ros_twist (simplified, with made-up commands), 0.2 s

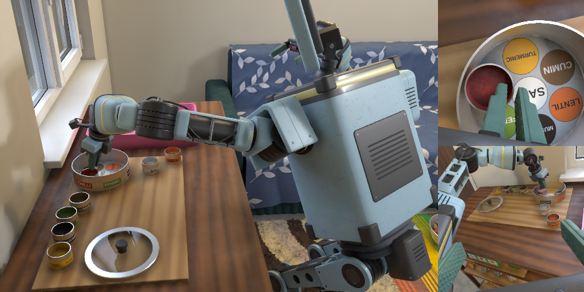R 366 -61 1196, 1 95 -30, 100 -3 -6, 110. L 558 602 901, 28 17 -94, 54 -84 1, 11. Base. Camera -640 995 1625, 70 -53 -48, -60 -80 1

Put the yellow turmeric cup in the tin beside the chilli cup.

right_twist: {linear: {x: 0.000, y: 0.000, z: 0.000}, angular: {x: 0.00, y: 0.00, z: 0.00}}
right_gripper: {position: 0.110}
left_twist: {linear: {x: -0.095, y: 0.072, z: 0.128}, angular: {x: 0.04, y: 0.01, z: 0.15}}
left_gripper: {position: 0.014}
cmd_vel: {linear: {x: 0.000, y: 0.000}, angular: {z: 0.00}}
